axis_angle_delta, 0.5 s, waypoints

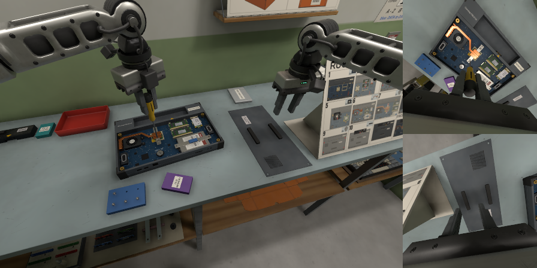R 533 -276 977, 0 0 -100, -17 98 0, 40. L 498 133 1023, 0 1 -100, 75 -66 -1, 21. Base. Camera 120 -2 1307, 69 -2 -72, -3 -100 0

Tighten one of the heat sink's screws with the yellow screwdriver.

left position: 0.0 -0.1 -0.4; rotation: -0.57 -0.81 -0.16 0.1; gripper: 0.0
base: 0.0 0.0 0.0
